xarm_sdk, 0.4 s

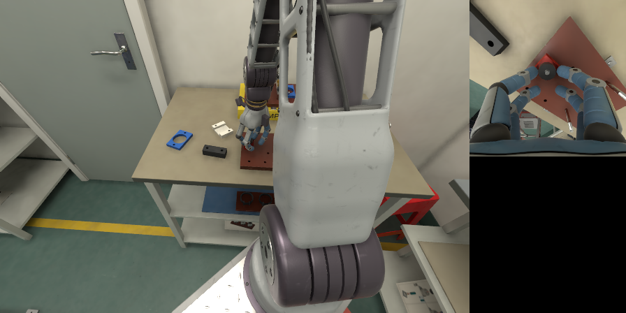R 648 -229 55, 1 0 -100, 2 -100 0, 29, tips 18 -23 146, 18 23 146, -18 21 146, -18 -21 146. Base. Camera 287 141 543, 53 -42 -74, -63 -78 0
arm.set_servo_cartesian([648.2, -229.5, 55.4, 179.8, -0.4, 1.0])
arm.set_gripper_position(198)
arm.move_thumb(18.2, -22.6, 146.2)
arm.move_index(18.4, 22.7, 146.5)
arm.move_middle(-18.4, 20.7, 145.6)
arm.move_ring(-18.4, -21.0, 145.8)
base.move(0.0, 0.0, 0.0)

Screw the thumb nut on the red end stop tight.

arm.set_servo_cartesian([656.7, -244.3, 55.7, 179.6, 0.1, 58.3])
arm.set_gripper_position(195)
arm.move_middle(-18.4, 21.7, 145.9)
arm.move_ring(-18.4, -22.0, 146.1)
base.move(0.1, 0.1, 0.0)
